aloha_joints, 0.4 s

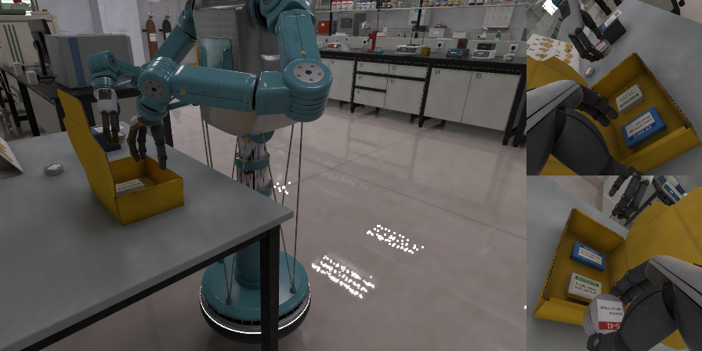R joints 35 28 -40 106 57 -77 -23, 429 -79 941, 0 0 -100, 34 94 0, 46, tips 16 15 124, 21 76 125, 4 75 126. L joints 35 53 -41 111 81 -67 -37, 407 201 952, 0 0 -100, -27 96 0, 73, tips 15 -3 125, 21 -91 126, 4 -91 126. Torso joints 383. Base. Camera 609 987 1247, -51 -76 -41, -83 56 -1
[0.616, 0.924, -0.712, 1.929, 1.414, -1.165, -0.642, 0.76, 0.015, -0.003, 0.125, 0.021, -0.091, 0.126, 0.004, -0.091, 0.126, 0.618, 0.480, -0.700, 1.858, 0.998, -1.336, -0.399, 0.48, 0.016, 0.015, 0.124, 0.021, 0.076, 0.125, 0.004, 0.075, 0.126, 0.383, 0.000, 0.000, 0.000]

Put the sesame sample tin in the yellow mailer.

[0.618, 0.923, -0.713, 1.930, 1.413, -1.167, -0.640, 0.76, 0.015, -0.002, 0.125, 0.021, -0.091, 0.125, 0.004, -0.091, 0.126, 0.617, 0.481, -0.699, 1.860, 0.998, -1.334, -0.399, 0.32, 0.019, 0.042, 0.118, 0.020, 0.059, 0.121, 0.005, 0.064, 0.122, 0.383, 0.003, 0.022, 0.096]
